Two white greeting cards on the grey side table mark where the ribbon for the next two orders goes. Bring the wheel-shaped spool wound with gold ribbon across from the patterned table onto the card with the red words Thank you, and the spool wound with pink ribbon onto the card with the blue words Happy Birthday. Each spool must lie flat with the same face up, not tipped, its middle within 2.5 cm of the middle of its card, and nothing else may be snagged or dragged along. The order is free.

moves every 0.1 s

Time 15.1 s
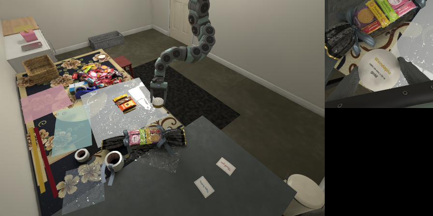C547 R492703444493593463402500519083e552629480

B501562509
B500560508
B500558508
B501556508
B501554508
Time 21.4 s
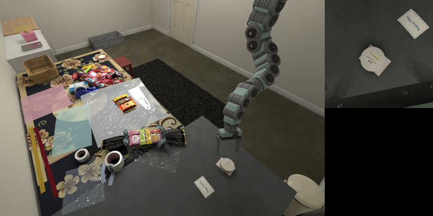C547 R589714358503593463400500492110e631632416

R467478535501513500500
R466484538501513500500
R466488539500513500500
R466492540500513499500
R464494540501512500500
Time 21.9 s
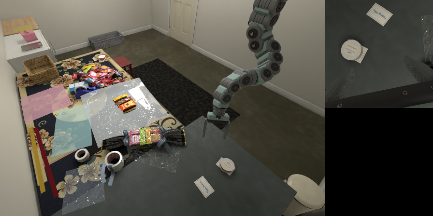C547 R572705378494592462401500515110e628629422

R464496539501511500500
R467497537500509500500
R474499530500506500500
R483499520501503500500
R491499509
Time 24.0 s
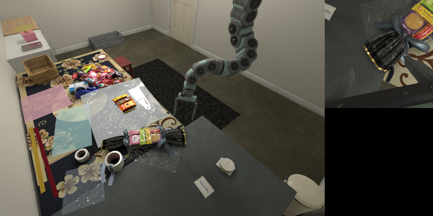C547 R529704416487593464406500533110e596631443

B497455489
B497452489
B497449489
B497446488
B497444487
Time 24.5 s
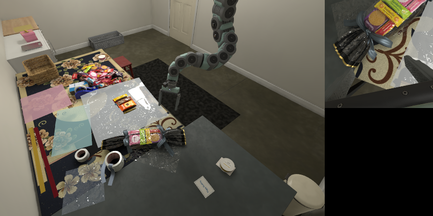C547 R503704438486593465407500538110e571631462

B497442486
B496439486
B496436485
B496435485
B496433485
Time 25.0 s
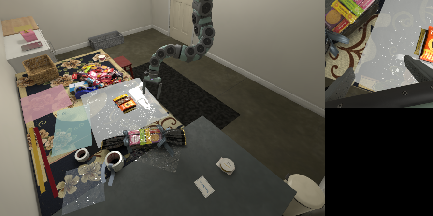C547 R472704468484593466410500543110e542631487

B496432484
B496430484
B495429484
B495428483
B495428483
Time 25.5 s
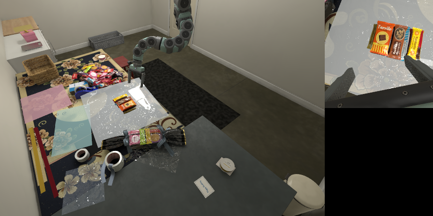C547 R439704503482593467413500549110e510631517

B496427483
B496427483
B495427483
B495427483
B496427483
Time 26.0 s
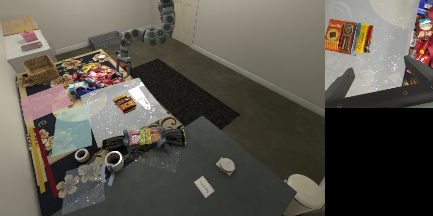C547 R407704542480593468416500554110e479631551

B496428484
B495429484
B495430484
B496431484
B496432484
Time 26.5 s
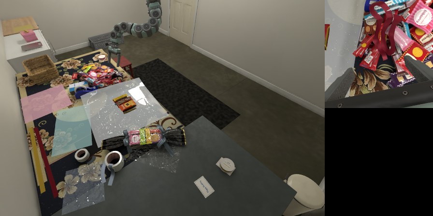C547 R379704581478593469420500559110e451631586

B496434484
B496436485
B497439486
B497441487
B496443487
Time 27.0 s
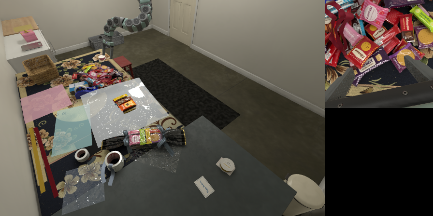C547 R356704617476593471423500564110e428631618

B496445487
B497448488
B498451489
B498455489
B497458490
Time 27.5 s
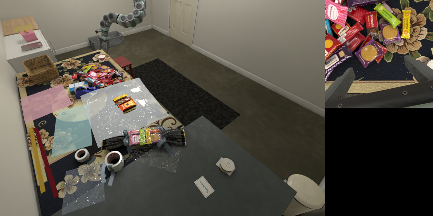C547 R339704646475593472426500567110e411631645

B497461491
B498464492
B499468493
B499472493
B499475494
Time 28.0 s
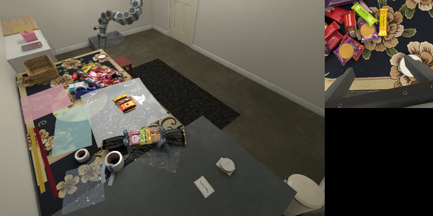C547 R329704666474593473428500570110e400631664

B499479495
B499483496
B499487497
B499491498
B500495499
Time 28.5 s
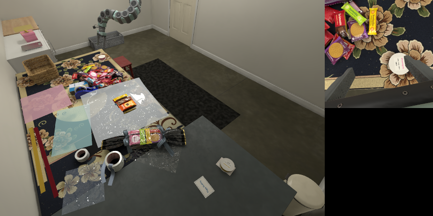C547 R325704675473593473429500570110e395631673

hold
hold
hold
hold
R498503506
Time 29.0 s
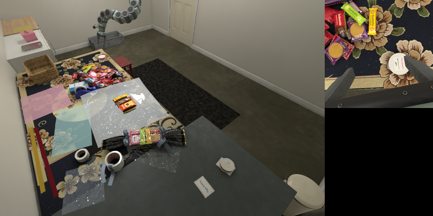C547 R325704675473593473429500570110e395631673

R495507513500502500500
R492515523500504501500
R491522530499505501500
R491528533499507501500
R491532531499508501500
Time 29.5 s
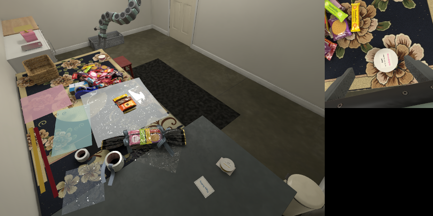C547 R321715688470592474435500576110e391637680

R492537523499507501500
R490537517500506501500
R493529507
R496518501500501501500
R497508500
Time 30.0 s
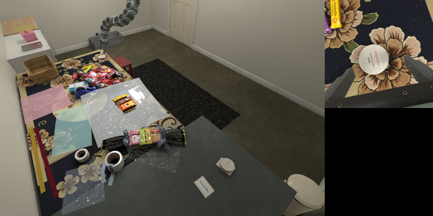C547 R317730694468592476441500580110e387644688

hold
R500500499
hold
hold
hold
R500505493
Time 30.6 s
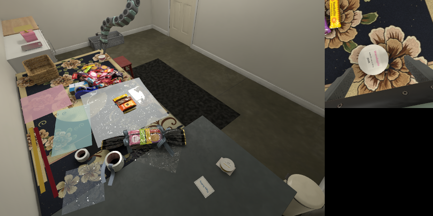C547 R317730694468591476441500580110e387645688

R499511487
R497520485
R493525488
R494524490
R495517493
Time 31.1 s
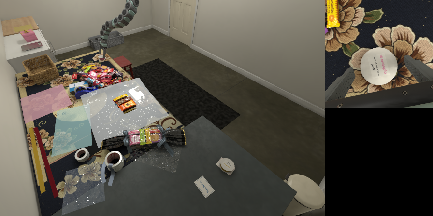C547 R314740687468592476440500580110e385648688

R496513496
R496511497
R497506499
hold
hold
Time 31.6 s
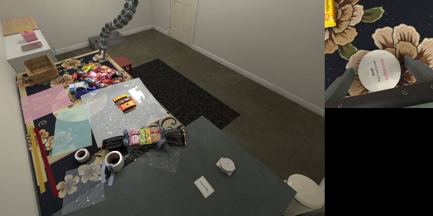C547 R313745686468592476441500580110e383650691

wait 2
R500500500500500500460
R500500500500500500460
R500500500500500500460
hold
R500500500500500500460
R500500500500500500460
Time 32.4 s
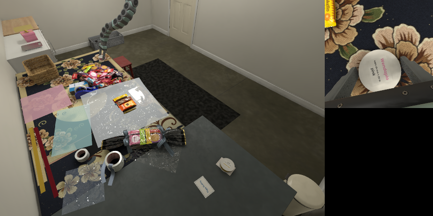C547 R313745686468591476441500580090e383650691

R500500500500500500460
R500500500500500500490
R500500500500500500490
R500500500500500500490
R500496500
R501488500
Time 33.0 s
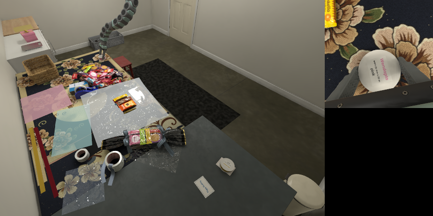C547 R313744686468591476441500580083e383649690

R501475498
R502460495500498500500
R506452489501495500500
R512451484501492499500
R516454477501489499500
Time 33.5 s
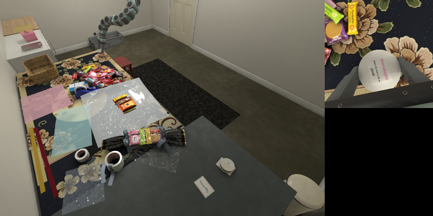C547 R317721681469591474434499575083e388640680

R520458471501486499500
R525466464501485498500
R528472460500486498500
R530479457500487499500
R533486456500487499500
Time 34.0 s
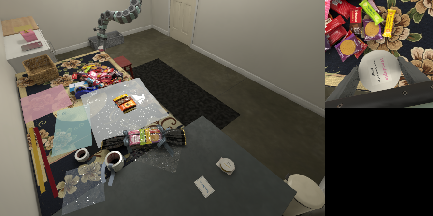C547 R331705661477592468418499557083e398630669

R529491461500490499500e524495487
R521495471500494499500e520502495
R512498483500497500500e514505500
R505499492500498500500e506503501
R501500498
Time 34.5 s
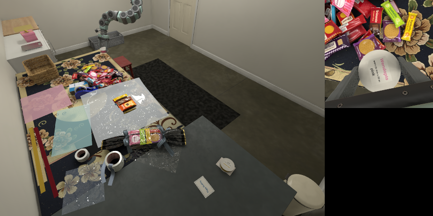C547 R339703650481593467413500549083e407630665

hold
hold
hold
B500502500
B500506501
B501509501
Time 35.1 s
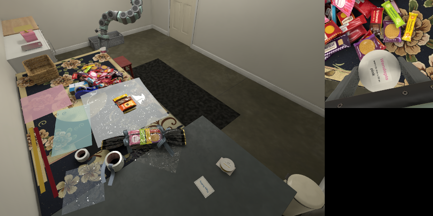C547 R339704650481593467413500549083e407630664

B501513501
B501517502
B501521503
B501524503
B502527503
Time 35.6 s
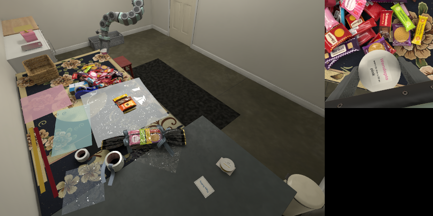C547 R345704639482593467413500549083e412630655

B502531504
B502534504
B502538504
B503541505
B503544506
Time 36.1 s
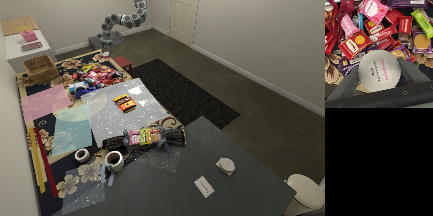C547 R355704620482593466412500547083e422630636

B503547506
B502550506
B503552506
B503555506
B503557507
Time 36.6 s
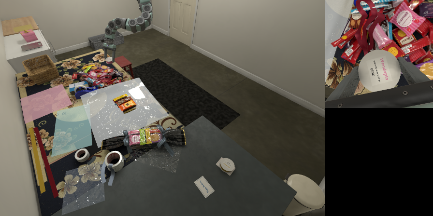C547 R370703592483593466411500545083e437630610

B503560507
B504562507
B504564508
B504565508
B504567508
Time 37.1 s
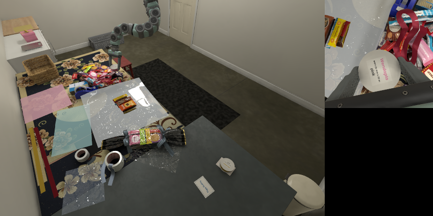C547 R390704558484593466409500542083e456630578

B504569508
B503570508
B503571509
B504572509
B505573509
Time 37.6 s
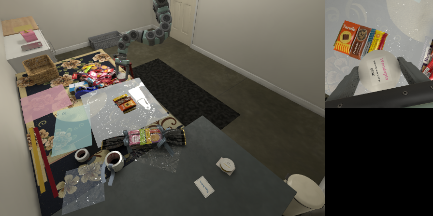C547 R413704521485593465408500539083e479630543

B504573509
B504573509
B504573508
B504574508
B504574509
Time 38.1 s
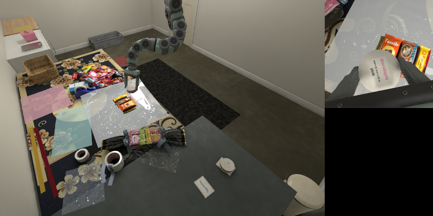C547 R438704483486593465407500536083e503630507

B504573509
B504572509
B504571509
B504570508
B504569508
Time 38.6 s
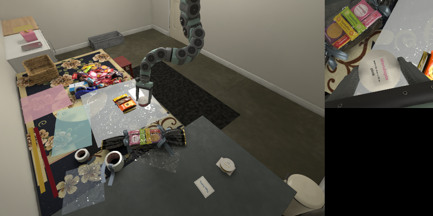C547 R465704446488593464406500533083e529630473

B504568508
B504566508
B503564508
B503563508
B503561507
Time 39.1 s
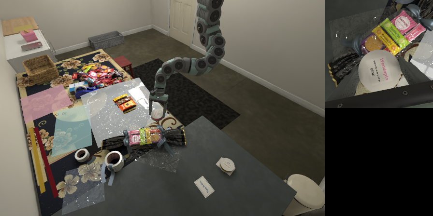C547 R490704414489593464405500530083e553630442

B504558507
B504555507
B503553506
B502551506
B503548506
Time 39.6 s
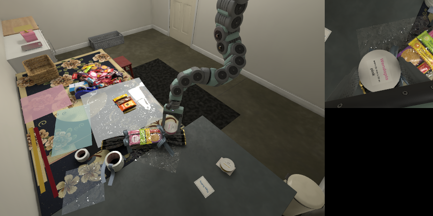C547 R512704387490593464404500528083e574630417

B503545505
B502542505
B502538505
B502535504
B502532503
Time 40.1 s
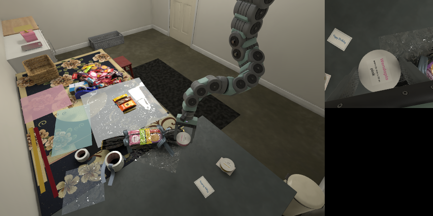C547 R528703368490593463403500526083e590630399

B502529503
B502525503
B501521503
B501518502
B501514502
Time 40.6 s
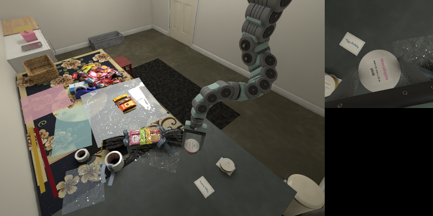C547 R538704357491593463403500525083e600630389

B501510502
B500507501
hold
hold
hold
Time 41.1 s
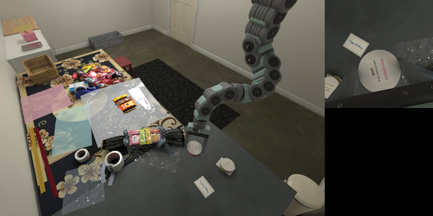C547 R541704354491593463403500524083e602630386

hold
R504501491500499500500
R509504480500497500500
R516510467499494500500
R521515457499491500500
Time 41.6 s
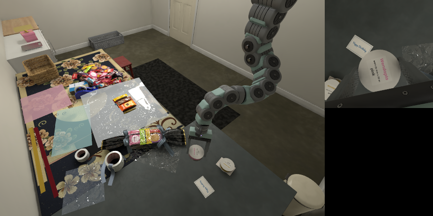C547 R544706346493593463402500520083e603630384

R522520453498489500500
R521525453498488500500
R521532458498488500500
R519538463497489501500
R515545471497492500500
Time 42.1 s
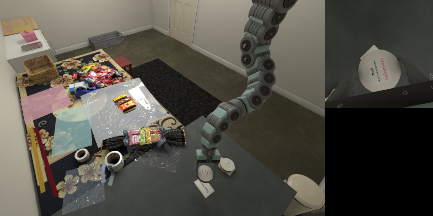C547 R554722323500592461400500499083e599636378

R511548480498495500500
R506543490
R504535497
R501523499
R500515501
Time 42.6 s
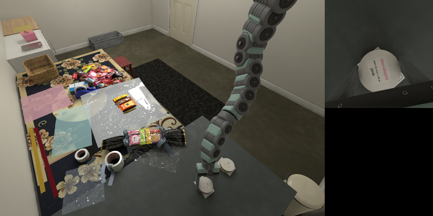C547 R557743317501592460400499495083e588645381

R501507501
hold
hold
R500500500500500500528
hold
hold
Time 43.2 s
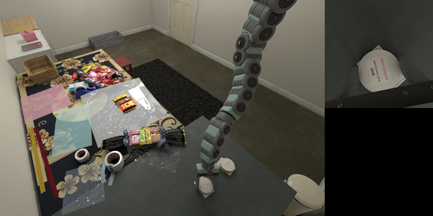C547 R557744317502592460400500495083e587646381

hold
hold
hold
hold
hold
R500499500
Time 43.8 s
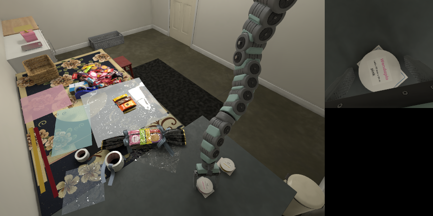C547 R557744317502592460400500495110e587646381

R500493500
R500485501
R499472504
R501463509e525487498
R500458515501502499500e526484500
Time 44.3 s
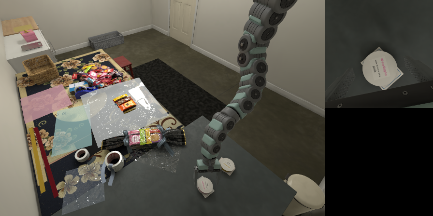C547 R557733319502591459400500495110e595642380

R499457519501503499500
R500459523501504500500
R498462524502504500500
R500473520
R500483513501501499500
